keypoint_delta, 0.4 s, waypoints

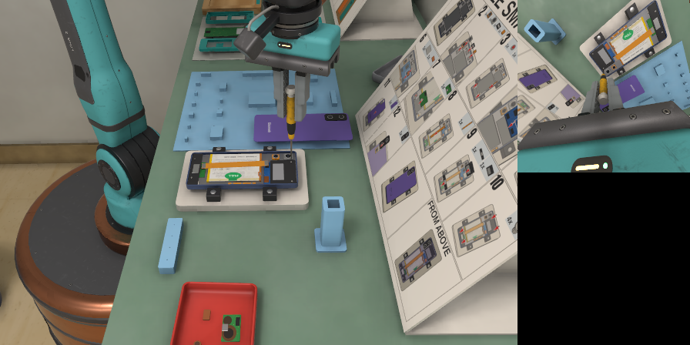R 32 382 566, 1 100 0, -91 1 40, 15. Camera 1364, -2 66 75, 100 3 0

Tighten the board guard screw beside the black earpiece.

R499500499484501525514500476
